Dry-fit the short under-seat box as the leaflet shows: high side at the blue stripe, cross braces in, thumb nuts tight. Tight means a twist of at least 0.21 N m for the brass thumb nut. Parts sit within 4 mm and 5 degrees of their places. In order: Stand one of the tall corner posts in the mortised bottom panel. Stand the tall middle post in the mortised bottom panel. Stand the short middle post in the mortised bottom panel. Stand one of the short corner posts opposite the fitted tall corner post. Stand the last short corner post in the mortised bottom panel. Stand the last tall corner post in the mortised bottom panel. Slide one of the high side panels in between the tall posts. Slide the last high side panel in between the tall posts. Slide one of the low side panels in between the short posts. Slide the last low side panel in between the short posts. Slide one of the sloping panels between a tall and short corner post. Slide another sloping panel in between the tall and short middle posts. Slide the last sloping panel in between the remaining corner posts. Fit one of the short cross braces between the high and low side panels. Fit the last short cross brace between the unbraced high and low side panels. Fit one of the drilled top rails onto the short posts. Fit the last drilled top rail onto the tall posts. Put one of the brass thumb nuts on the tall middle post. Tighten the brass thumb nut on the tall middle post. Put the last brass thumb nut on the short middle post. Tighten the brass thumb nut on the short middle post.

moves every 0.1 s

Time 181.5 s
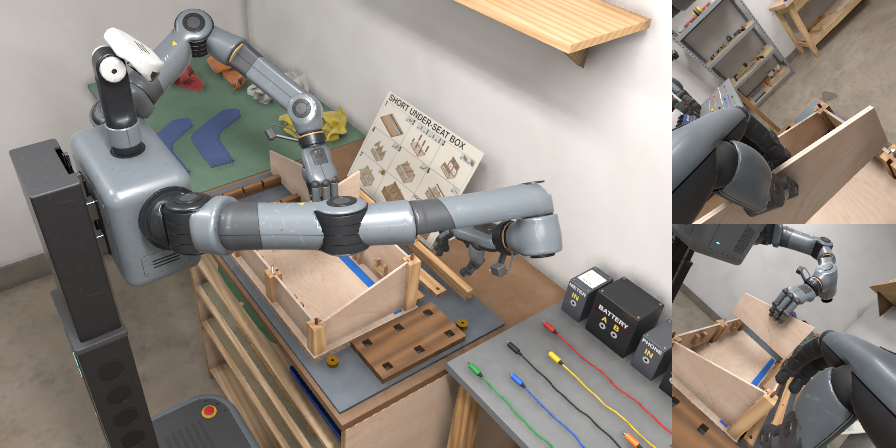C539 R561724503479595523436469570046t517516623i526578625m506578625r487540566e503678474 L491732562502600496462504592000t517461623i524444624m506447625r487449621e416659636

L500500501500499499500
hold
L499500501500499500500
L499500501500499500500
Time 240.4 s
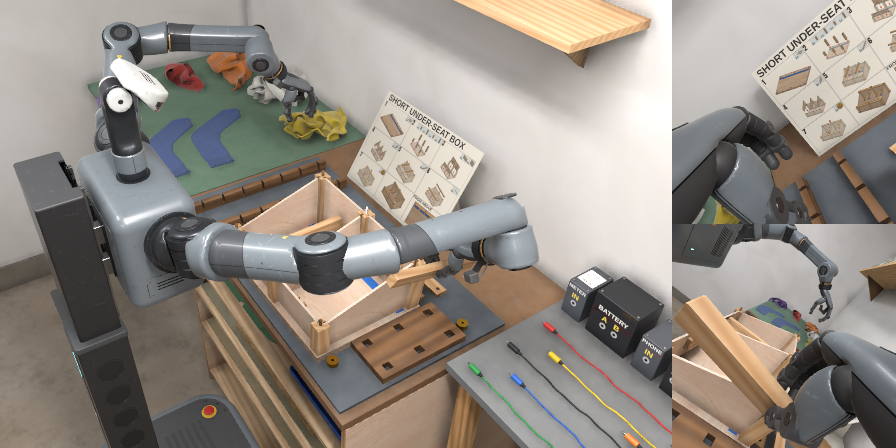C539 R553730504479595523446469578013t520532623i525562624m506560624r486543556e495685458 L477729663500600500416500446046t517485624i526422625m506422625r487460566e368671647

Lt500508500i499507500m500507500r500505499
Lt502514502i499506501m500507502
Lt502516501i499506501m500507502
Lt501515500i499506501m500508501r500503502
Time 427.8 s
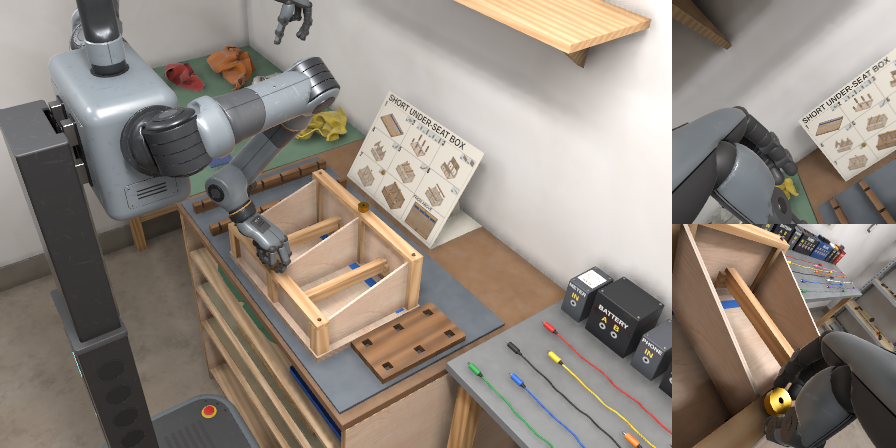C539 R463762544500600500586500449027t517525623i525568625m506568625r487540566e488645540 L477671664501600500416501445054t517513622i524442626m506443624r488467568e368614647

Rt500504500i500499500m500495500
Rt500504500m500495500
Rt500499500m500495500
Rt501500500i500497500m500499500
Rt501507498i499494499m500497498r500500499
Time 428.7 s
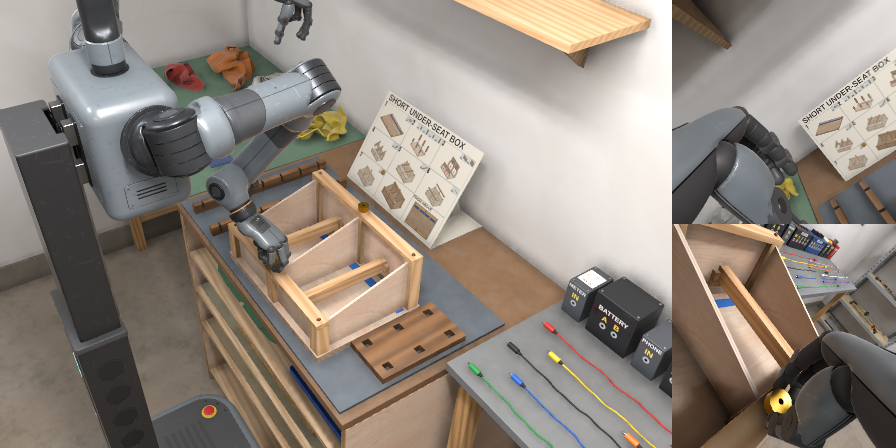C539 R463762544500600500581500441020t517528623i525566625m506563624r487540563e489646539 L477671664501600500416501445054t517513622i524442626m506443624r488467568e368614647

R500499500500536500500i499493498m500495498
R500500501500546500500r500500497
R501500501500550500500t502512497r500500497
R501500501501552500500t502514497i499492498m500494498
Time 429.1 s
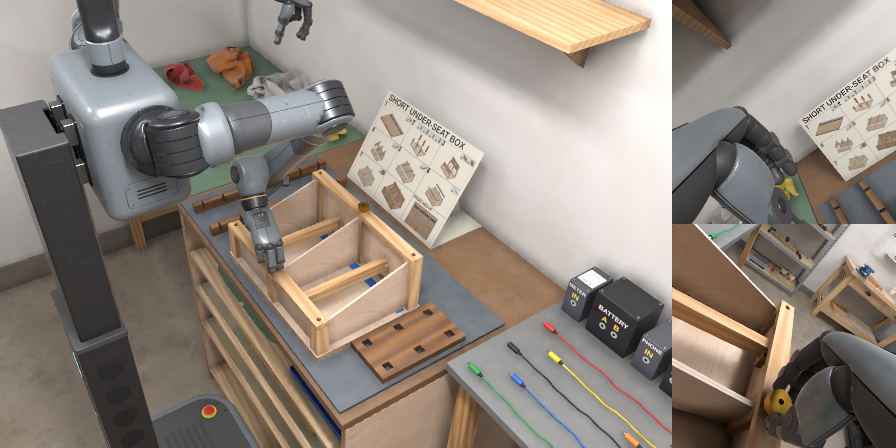C539 R463762544500600499525499403020t516528623i525566625m506563624r487540559e496652530 L477671664501600500416501445054t517513622i524442626m506443624r488467568e368614647

R501500500501551500500t503516495i499491497m500493497r500501498
R501500500500551500500r500501498
R501500500500552500500t503516495
R501500500501552500500i499490497r500501499
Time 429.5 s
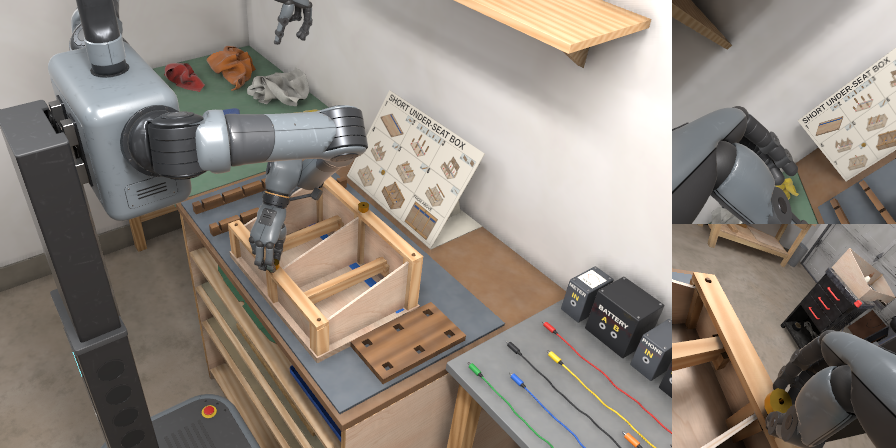C539 R463762544501600499450499414019t517529623i525566624m506563624r487541557e502657515 L477671664501600500416501445054t517513622i524442626m506443624r488467568e368614647

R501500500501552500500
R501500499501551500500e508503455
R501500499501550500500
R500500499501550500500
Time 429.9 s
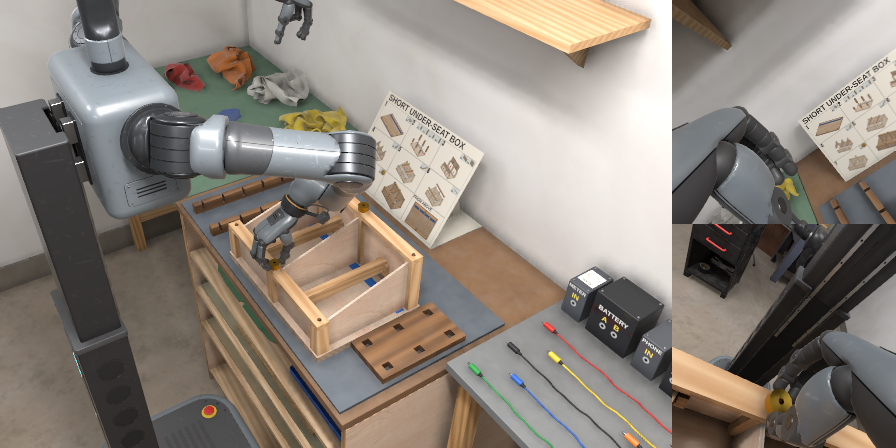C539 R464763544500600499404500472019t517529623i525566624m506563624r487542557e506658496 L477671664501600500416501445054t517513622i524442626m506443624r488467568e368613648

R500500499501547500500
R500499499501543500500
R500499499501539500500
R500500499501537500500
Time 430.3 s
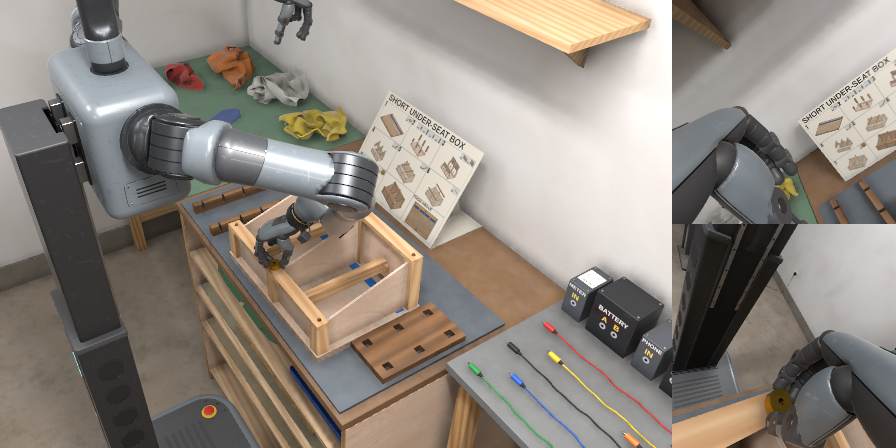C539 R464763544500600498406500535019t517529623i525566624m506563624r487542557e505658478 L477671664501600500416501445054t517513622i524442626m506443624r488467568e368613648

R500500499501535499500
R499499499501533499500
R499499499501533499500
R499500499501533500500
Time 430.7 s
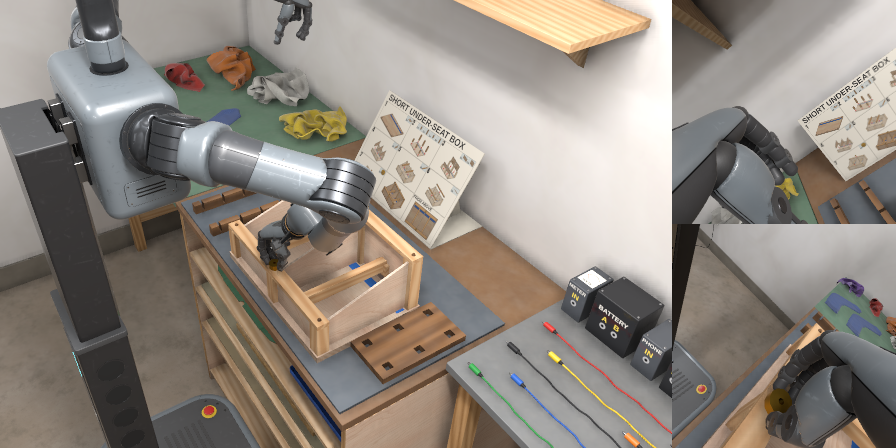C539 R464763544500600498436501577019t517529623i525566624m506563624r487542557e503655468 L477671664501600500416501445054t517513622i524442626m506443624r488467568e368613648

R499500500501533500500
R498499500501533499500
R498499500501533499500e507485519
R499499500501534499500e502497506
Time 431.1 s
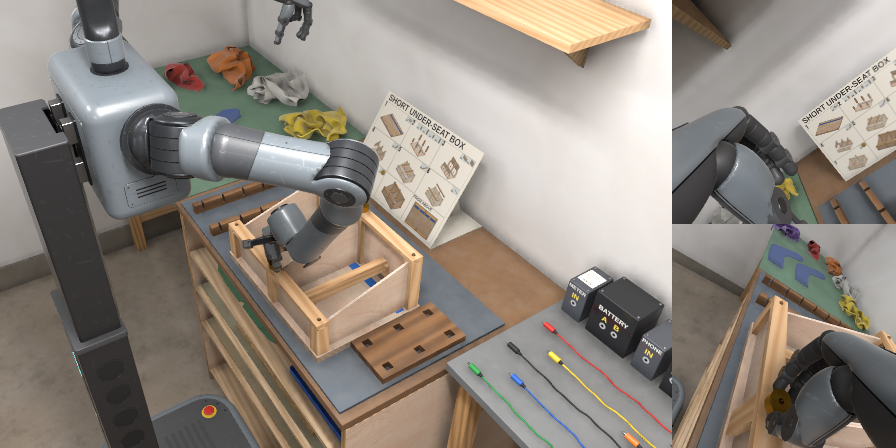C539 R464763544499600499480500598019t517529623i525566624m506563624r487542557e504649471 L477671664501600500416501445054t517513622i524442626m506443624r488467568e368613648

R499500499500534499500e497513491
R499500498500534499500e492526481
R498500498500535499500e488535474
R498500499500537499500e486541478
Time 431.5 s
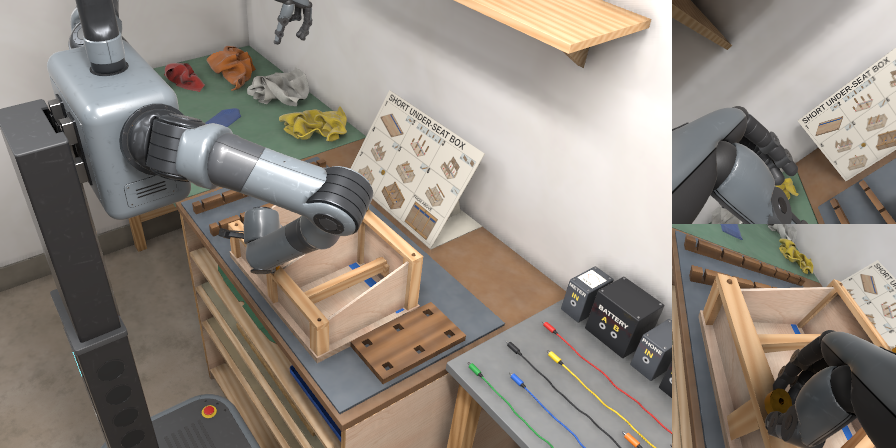C539 R464762544499600499533501594019t517529623i525566624m506563624r487542557e501658465 L477670664501600500416501445054t517513622i524442626m506443624r488467568e368613648

R499500499500541499500
R498500500500545499500
R498500501500548499500e489547515
R498500501500550499500
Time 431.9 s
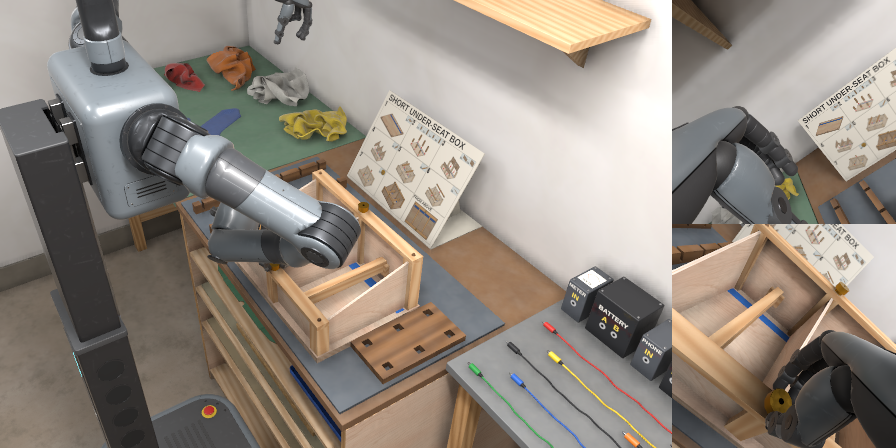C539 R464762544499600499585502553019t517529623i525566624m506563624r487542557e497676465 L477671664501600500416501445054t517513622i524442626m506443624r488467568e368613647

R498500501500552498500e479554521
R498499501500552498500
R498499502500549499500e472545519
R498500502500542500500e494518533
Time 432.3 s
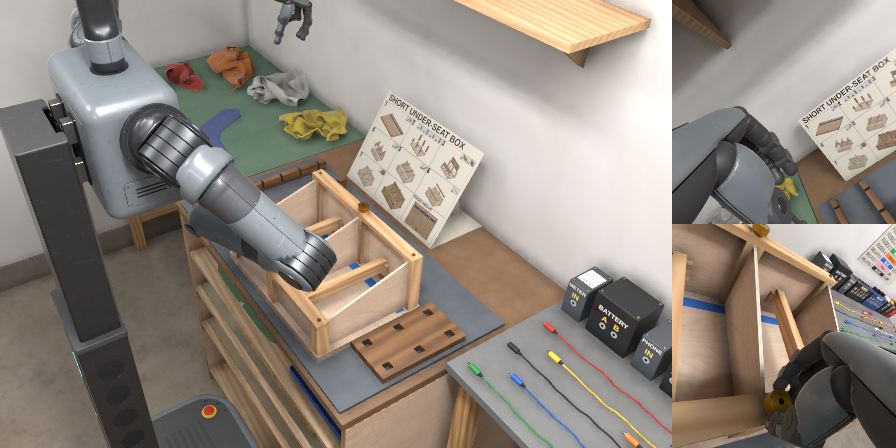C539 R463762544499600500598501481019t517529623i525566624m506563624r487542557e486697472 L477671664501600500416501445054t517513622i524442626m506443624r488467568e368613648

R498499502500530499500e516491543
R500499502500514499500e516487529
R501499502500504500500
Rt502514496i499491498m500495499r500501499
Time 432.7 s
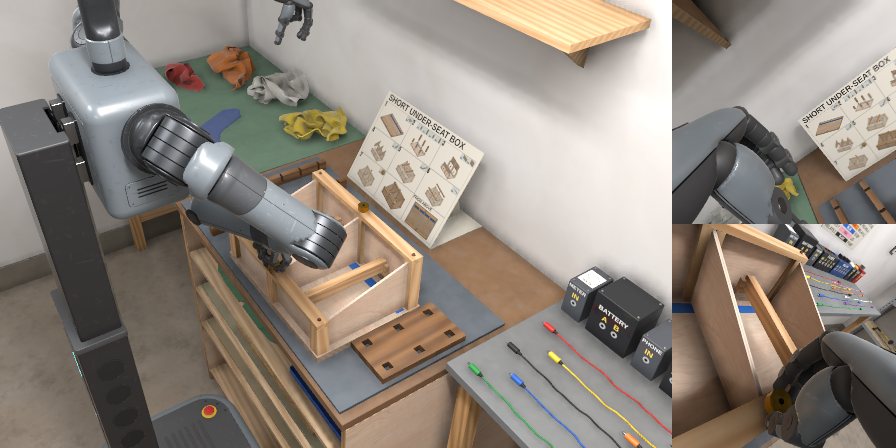C539 R463762544500600500593500462019t517529623i525566624m506563624r487542557e491694483 L477671664501600500416500445054t517513622i524442626m506443624r488467568e368613648

R499499500t502511497i499493498m500496499
hold
hold
hold
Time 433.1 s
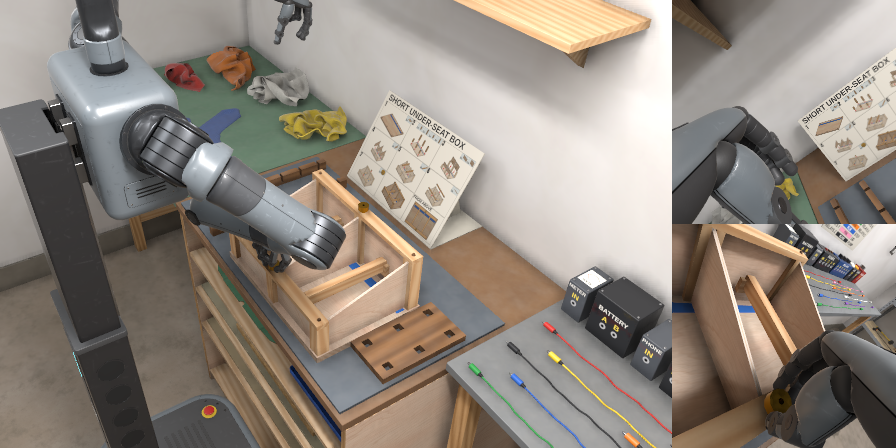C539 R463762544500600500593500463020t517529623i525566624m506563624r486543556e491694483 L477671664501600500416501445054t517513622i524442626m506443624r488467568e368613647

R499499501
hold
R499499500
hold
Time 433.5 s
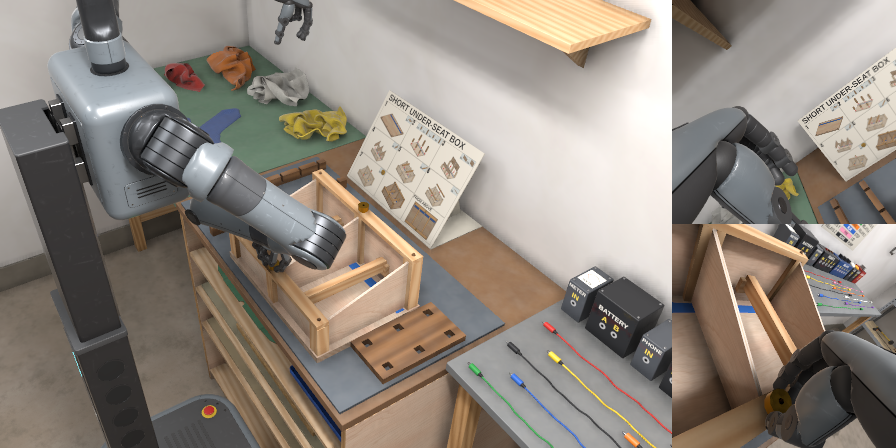C539 R463762544500600500593500463020t517529623i525567624m506563624r486543556e491694483 L477671664501600500416501445054t517513622i524442626m506443624r488467568e368613648

Rt502509498i499494499m500496499
Rt501503499i500498499m500499499
Rt500499500i500501500m500501500
Rt500499500i500501500m500501500
Rt500498500i500501500m500502500
Rt500498500i500502500m500502500
Rt500495500i500505500m500506500r500499501
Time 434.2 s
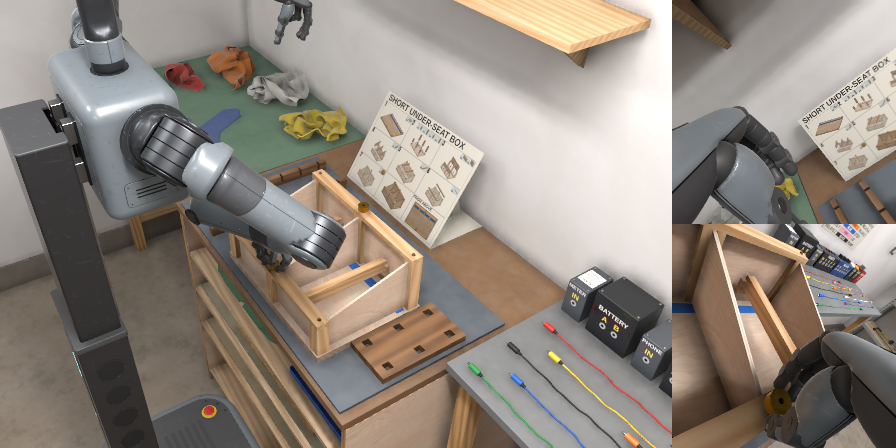C539 R463762544500600500593500463026t517526623i526570625m506567625r486543556e491694483 L477671664501600500416501445054t517513622i524442626m506443624r488467568e368613647

Rt500492501i501509500m500512500r500499505
Ri501506500m500509500r500498507
Rt500495500i500503500r500498508
Rt500497500r500499505
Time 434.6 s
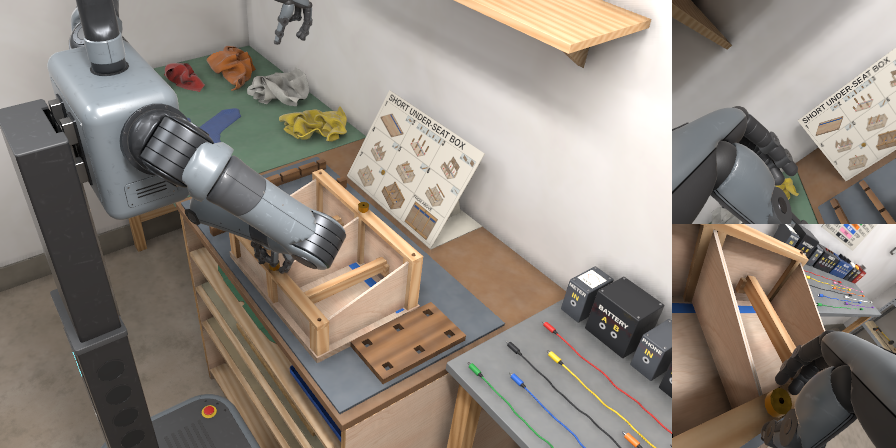C539 R463762544500600500593500463041t517519624i526577625m506576625r487541564e491694484 L477671664501600500416501445054t517513622i524442626m506443624r488467568e368613647

Rr500499504
R500499500500499500500r500500502
R501496500500491500500
R503493500500481500500
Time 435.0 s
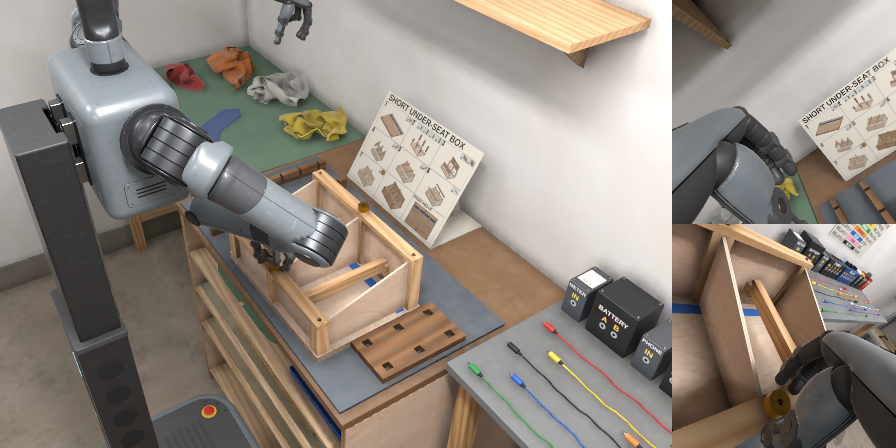C539 R463761544500600500596500472043t517517624i526576625m506576625r487540566e492693483 L477671664501600500416501445054t517513622i524442626m506443624r488467568e368613647

R503492500500468500500e520468497
R501492500500457500500e523457496
R501493500500452501500
R501496500500450501500e512459473
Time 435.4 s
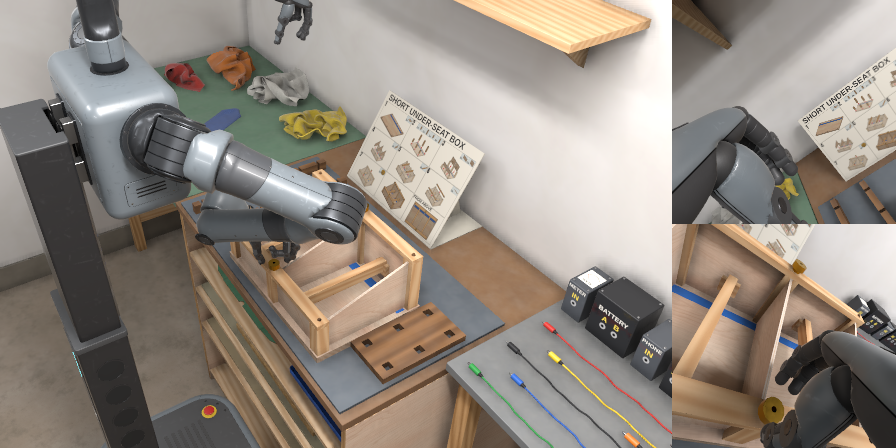C539 R464758545500600499594500534043t517517624i526576625m506576625r487540566e500677481 L477671664501600500416501445054t517513622i524442626m506443624r488467568e368613648

R500498500500449501500e503466459
R499499500500449501500e497469455
R500500500500449501500e496466462
R500501499500449501500
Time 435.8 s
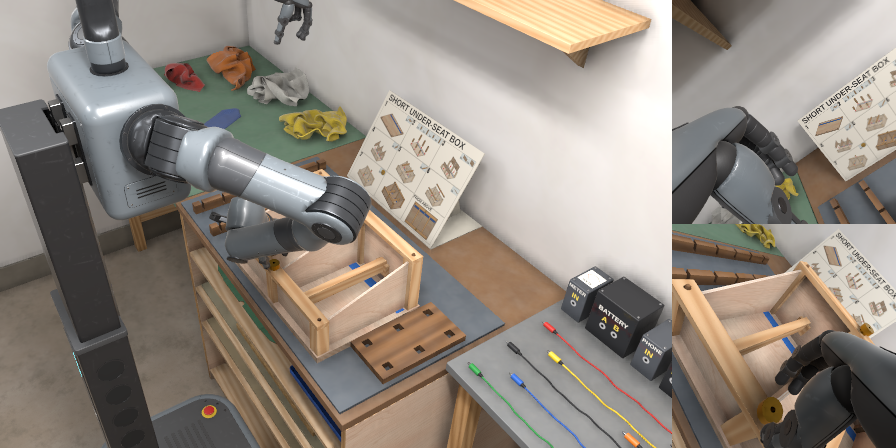C539 R463758544500600499544501590043t517517624i526576625m506576625r487540566e501663465 L477670664501600500416501445054t517513622i524442626m506443624r488467568e368613648

R500500500501449501500
R500502501501449501500
R500504501500450501500
R500507501499452501500
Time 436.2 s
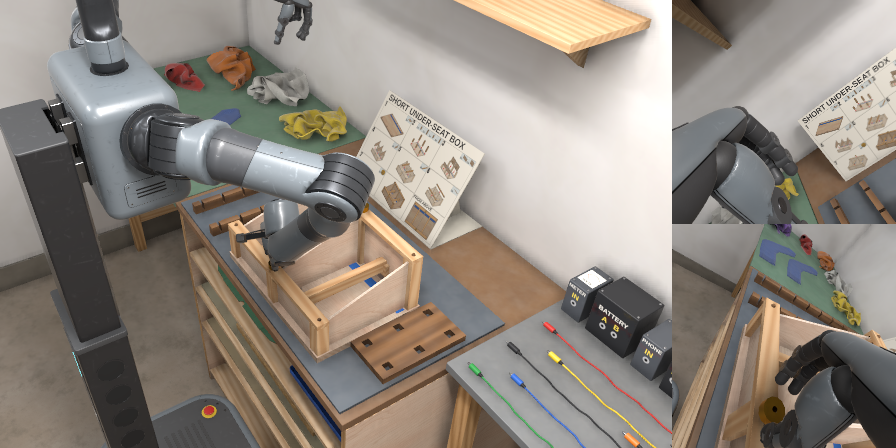C539 R463759545501600500471501596043t517517624i526576625m506576625r487540566e502651464 L477671664501600500416501445054t517513622i524442626m506443624r488467568e368613648

R501509501499459502500
R501511500500468502500
R500508500500482501500
hold
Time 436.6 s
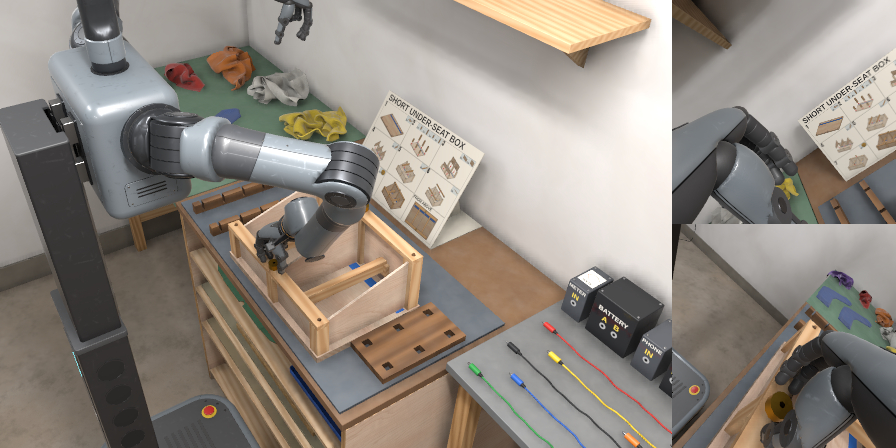C539 R463763544500600500436500577043t517517624i526576625m506576625r487540566e504651472 L477671664501600500416501445054t517513622i524442626m506443624r488467568e368613647

R500500501500499500500
hold
hold
R500499500
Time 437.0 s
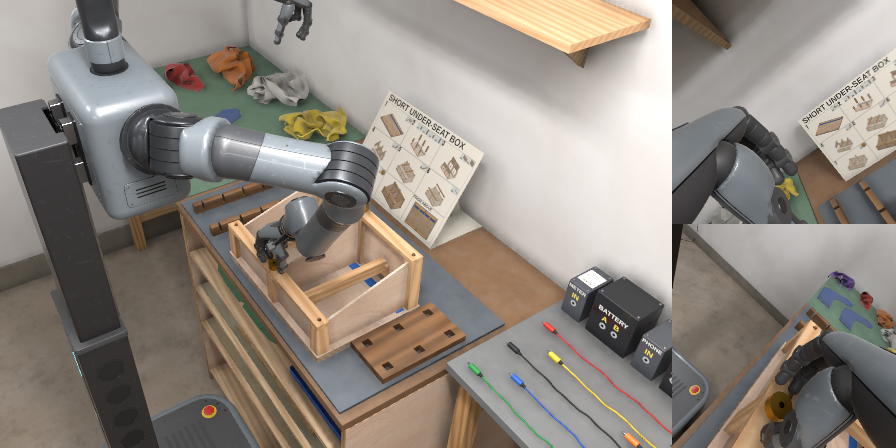C539 R463763545500600500436500577043t517517624i526576625m506576625r487540566e504651473 L477671664501600500416501445054t517513622i524442626m506443624r488467568e368613648

R500499499
hold
R500500499
hold
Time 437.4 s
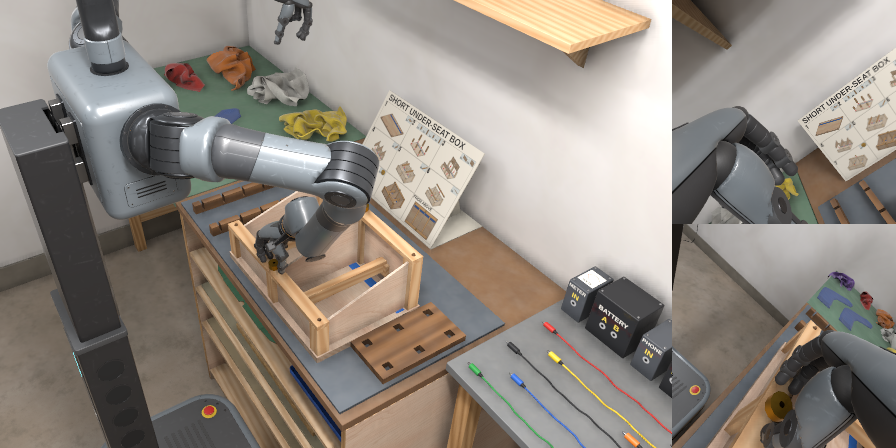C539 R463763544500600500436500577043t517517624i526576625m506576625r487540566e504651472 L477671664501600500416501445054t517513622i524442626m506443624r488467568e368613648

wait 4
R500500499
hold
hold
hold
Rt500506500i499495500m500495500
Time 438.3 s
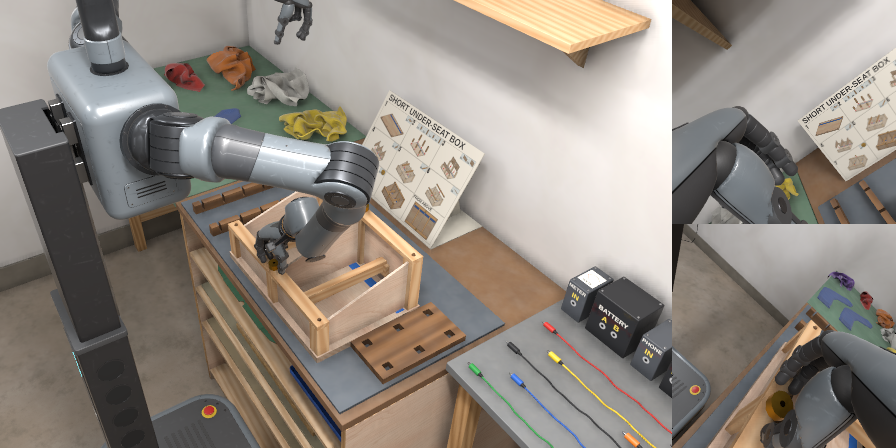C539 R463763544500600500436500577043t517517624i526576625m506576625r487540566e504651472 L477671664501600500416501445054t517513622i524442626m506443624r488467568e368613648

hold
Ri499495500m500495500
Rt500505500i499494500m500494500
R500500500t500504500i499494500m500495500
